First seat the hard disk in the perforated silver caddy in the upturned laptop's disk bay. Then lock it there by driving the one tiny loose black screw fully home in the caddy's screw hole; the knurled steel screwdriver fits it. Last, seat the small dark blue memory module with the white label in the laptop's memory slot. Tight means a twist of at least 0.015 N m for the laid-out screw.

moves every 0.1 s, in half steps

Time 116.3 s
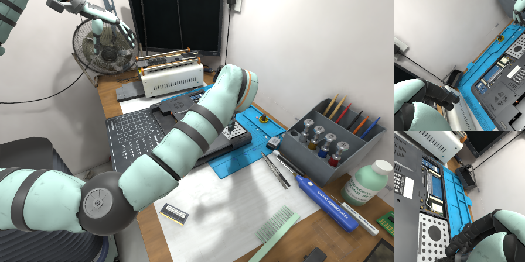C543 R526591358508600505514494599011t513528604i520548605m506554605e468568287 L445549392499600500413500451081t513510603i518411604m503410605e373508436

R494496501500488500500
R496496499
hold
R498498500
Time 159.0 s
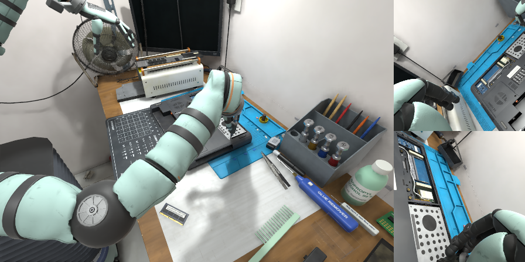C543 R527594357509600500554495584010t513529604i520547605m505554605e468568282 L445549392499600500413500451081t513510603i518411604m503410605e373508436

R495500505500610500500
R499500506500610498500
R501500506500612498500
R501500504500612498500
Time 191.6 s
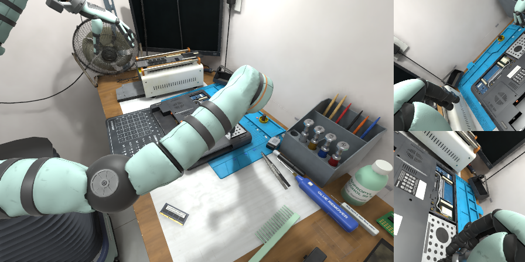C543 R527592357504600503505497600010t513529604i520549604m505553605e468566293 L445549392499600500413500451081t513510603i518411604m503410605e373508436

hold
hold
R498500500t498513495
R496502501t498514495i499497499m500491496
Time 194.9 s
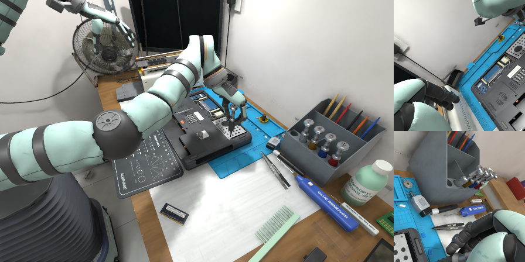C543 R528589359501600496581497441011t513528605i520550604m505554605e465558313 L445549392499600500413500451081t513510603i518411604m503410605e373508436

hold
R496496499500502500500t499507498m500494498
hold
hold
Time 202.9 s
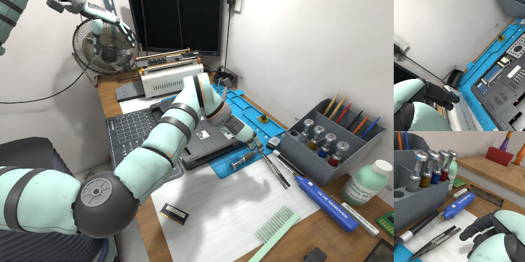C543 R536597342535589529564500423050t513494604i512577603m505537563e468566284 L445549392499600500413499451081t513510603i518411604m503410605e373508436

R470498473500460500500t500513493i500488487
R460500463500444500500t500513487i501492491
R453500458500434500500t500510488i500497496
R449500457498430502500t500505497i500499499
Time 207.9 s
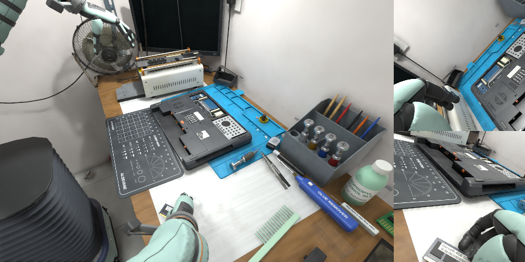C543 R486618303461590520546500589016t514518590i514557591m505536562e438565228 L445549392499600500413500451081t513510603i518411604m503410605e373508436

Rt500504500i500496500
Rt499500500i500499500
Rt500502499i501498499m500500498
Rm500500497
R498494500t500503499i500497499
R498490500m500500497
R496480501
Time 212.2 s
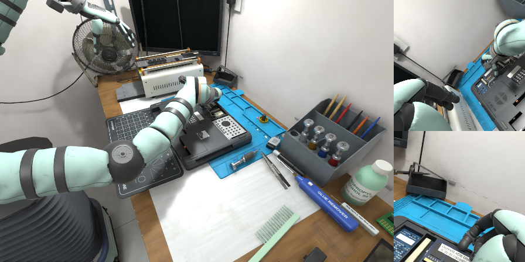C543 R514609409484587547588491547015t514519591i515557591m505537556e462578313 L445549392499600500413500451081t513510603i518411604m503410605e373508436

hold
R496500499
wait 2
Rt500501500i500498500
Rt499500500i500499500
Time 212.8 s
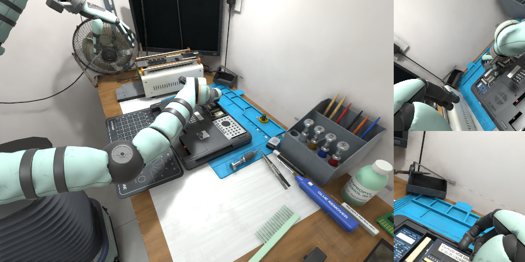C543 R514609409484587547588491547015t514519591i515557591m505537556e462579313 L445549392499600500413500451081t513510603i518411604m503410605e373508436

Rt500499500i500501500
Rt500498500i500502500
Rt500497500i500503500
Rt499496500i499504500
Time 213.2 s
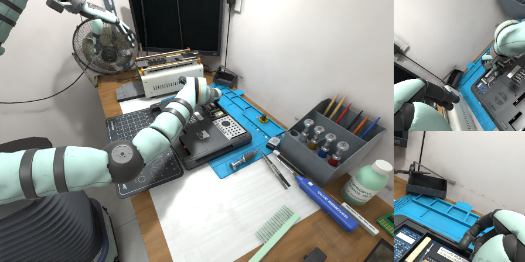C543 R514610409484587547588491547017t514518590i515559591m505537556e462579313 L445549392499600500413500451081t513510603i518411604m503410605e373508436

Rt499494500i499506500
Rt498494500
Rt498494501i499505501
Rt499496501
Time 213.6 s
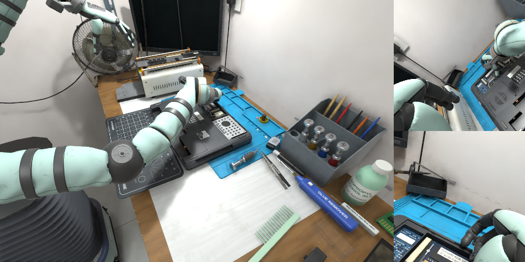C543 R514609409484587547588491547024t514513591i514564591m505537556e462579313 L445549392499600500413500451081t513510603i518411604m503410605e373508436

Rt499499500m500500506
Ri500499500
R496500499498500498500t499502500i500497500m500500502
R496498499493500497500m500500498
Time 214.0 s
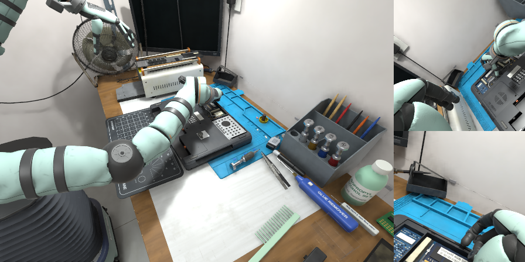C543 R514609409484588545588491547023t514514590i514563591m505536561e462578313 L445549392499600500413500451081t513510603i518411604m503410605e373508436

R496496501487500496500
R496492501480500494500t500502499m500500498
R496490501476500490500m500500498
R496488503473502489500t500499500i499503501m500500504
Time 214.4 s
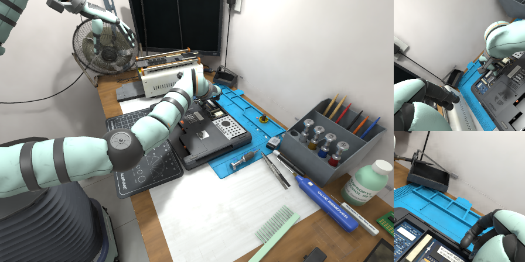C543 R514609409489594531587494548020t513516590i514561591m505536558e461575318 L445549392499600500413500451081t513510603i518411604m503410605e373508436

R494486503471502489500
R494486501472502491500
R494488501472502491500i500501500
R496488501474502491500
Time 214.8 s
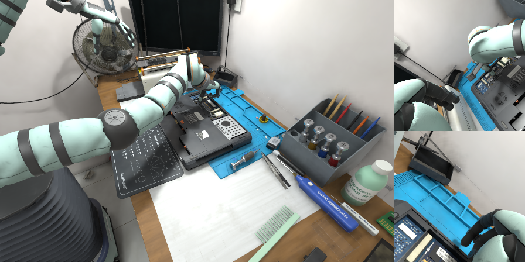C543 R514607409496599510588499548023t513514590i513564592m505536563e458568327 L445549392499600500413500451081t513510603i518411604m503410605e373508436

R496490501478500492500
R494492499484500493500
R495494497491502496500
R495496495496500499500
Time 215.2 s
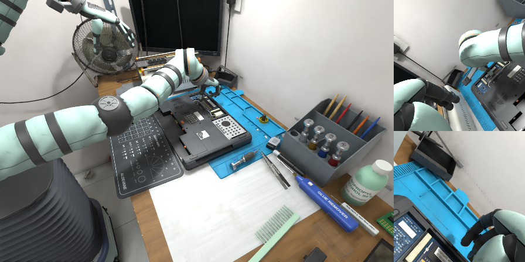C543 R514606409500600500588500548023t513514591i513564592m505536563e454565334 L445549392499600500413500451081t513510603i518411604m503410605e373508436

R495496495
hold
hold
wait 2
R495498493
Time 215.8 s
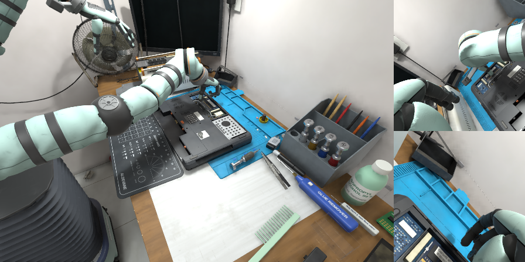C543 R514606409500600500588500548023t513514591i513564592m505536563e454565334 L445549392499600500413500451081t513510603i518411604m503410605e373508436

hold
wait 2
Rt500502500i500497500
R495498495t501505500i501495500
R497500493
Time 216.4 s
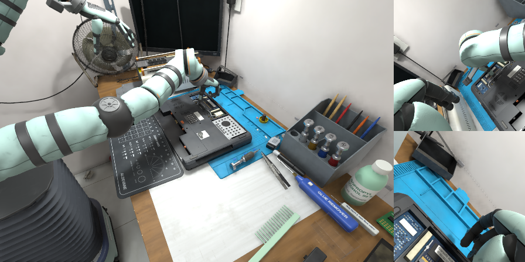C543 R514607409500600500588500548021t513516591i514562592m505536563e455565333 L445549392499600500413500451081t513510603i518411604m503410605e373508436

Ri501495500
R497500493i500495500
Rt500502500i500495500
R495500493t500502500i500495500
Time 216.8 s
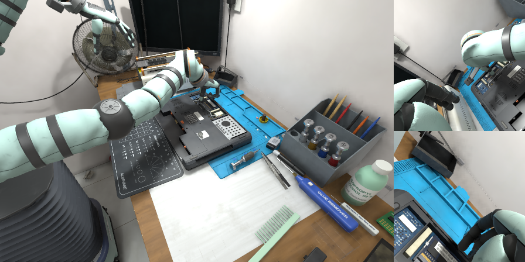C543 R514607408500600500588500548014t514520591i514556592m505536563e455566332 L445549392499600500413500451081t513510603i518411604m503410605e373508436

R495500493t500503500i500495500
R497500493t501504500i501495500
R497500493t501504500i501495500
R497500494t501504500i501495500
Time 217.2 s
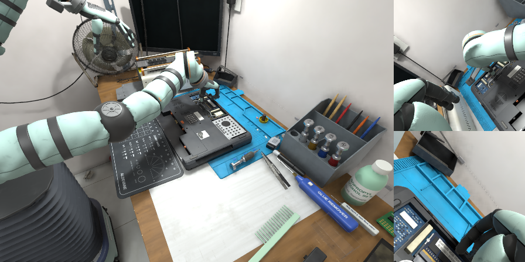C543 R514608407500600500588500548007t515524591i515550592m505536563e456567331 L445549392499600500413500451081t513510603i518411604m503410605e373508436

R497502494t500504500i500495500
R497506494i500495500
R497510496t500503500i501495500
R495510497t500504500
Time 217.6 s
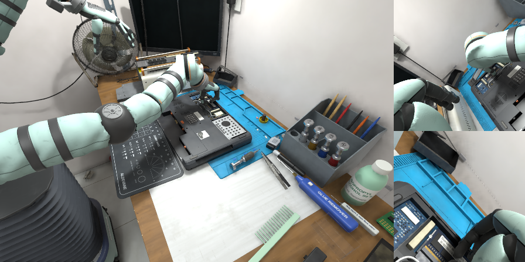C543 R515610407500600500588500548000t515527591i516544592m505536563e456568331 L445549392499600500413500451081t513510603i518411604m503410605e373508436

R495510497t500504500
R497510496t500505500
Rt500504500
R497506496t500504500
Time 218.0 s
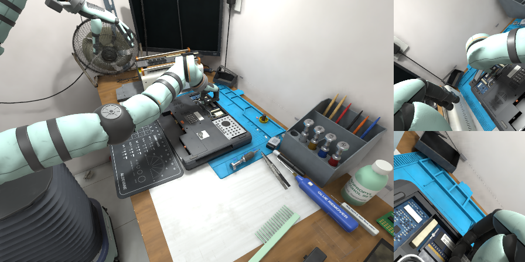C543 R514611407500600500588500548000t515532591i517541591m505536563e456568331 L444549392500600500413500451081t513510603i518411604m503410605e373508436

Rt500505500
hold
Rt500500499i499500500
Rt501505497i500495497m500500499
R499498496t502511493i502490493m500500497
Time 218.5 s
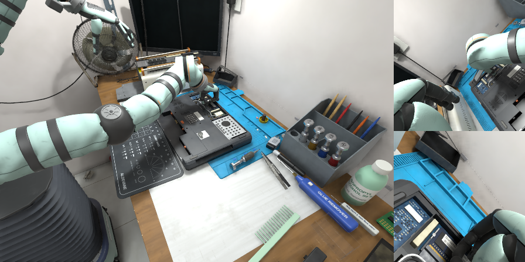C543 R514611407500600500588500548000t514532590i516541591m505536562e456568331 L445549392500600500413500451081t513510603i518411604m503410605e373508436

R497486496t503515491i503488491
R497468493m500500497
R491450487t503514492
R488440480500500498500t502505503i500497503m500500499e516478479
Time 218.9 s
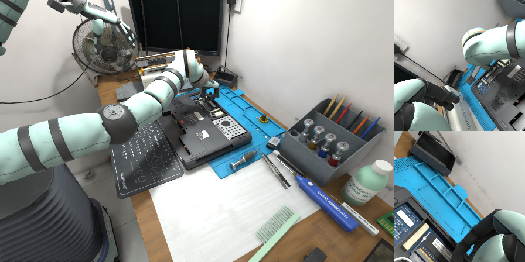C543 R514605406500600500588500548000t514533590i516541591m505536559e458566329 L445549393499600500413500451081t513510603i518411604m503410605e373508436

R488442478t501482515i496524516m500500502
R491456483t498461514i495545513
R494470489t498460508i497542507m500500503
R495484493t498472499i500527497
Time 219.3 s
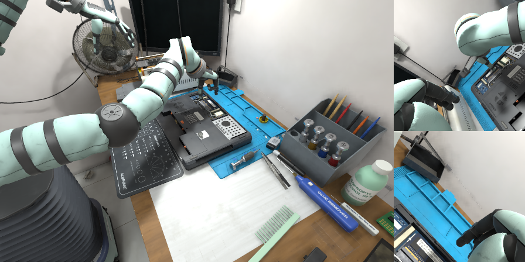C543 R513596403501600500588499548043t513502606i512579606m506536561e461563324 L445549392499600500413500451081t513510603i518411604m503410605e373508436

Rt499487497
hold
Rt500497499
hold
hold
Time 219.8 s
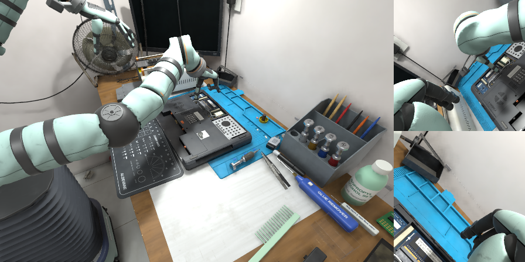C543 R512595402501600500588500548059t512489603i513585605m506536562e461562324 L445549392499600500413500451081t513510603i518411604m503410605e373508436

R498496498
R498496500
hold
hold
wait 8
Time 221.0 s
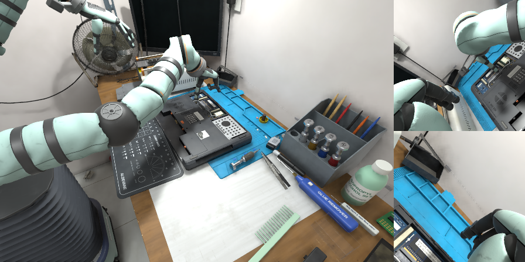C543 R513595403501600500588500548059t513489603i513586605m506536562e460562324 L445549392499600500413500451081t513510603i518411604m503410605e373508436

R491490487
R485480476
R476468460
R467458447
